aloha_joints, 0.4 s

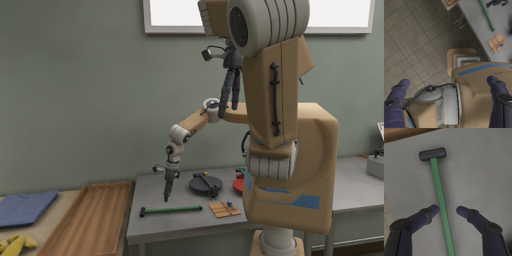R joints 101 -4 -128 68 -52 13 -117, 489 -82 954, 18 4 -98, 25 -97 0, 28, tips 0 -23 146, 0 22 146. L joints 3 147 53 110 81 115 47, 130 226 1406, 14 0 -99, 0 -100 0, 126, tips 0 75 146, 0 -74 147. Torso joints 593. Base. Camera 1 801 1473, 37 -91 -19, -93 -37 -3
[0.045, 2.558, 0.924, 1.928, 1.414, 2.001, 0.819, 1.00, 0.000, 0.075, 0.146, 0.000, -0.074, 0.147, 1.754, -0.071, -2.226, 1.194, -0.905, 0.229, -2.040, 0.22, 0.000, -0.023, 0.146, 0.000, 0.022, 0.146, 0.593, 0.000, 0.000, 0.000]

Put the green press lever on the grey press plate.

[0.045, 2.559, 0.924, 1.928, 1.419, 2.000, 0.824, 1.00, 0.000, 0.075, 0.146, 0.000, -0.074, 0.147, 1.676, -0.101, -2.221, 1.100, -0.864, 0.225, -2.288, 0.22, 0.000, -0.022, 0.146, 0.000, 0.022, 0.146, 0.593, 0.000, 0.000, 0.000]
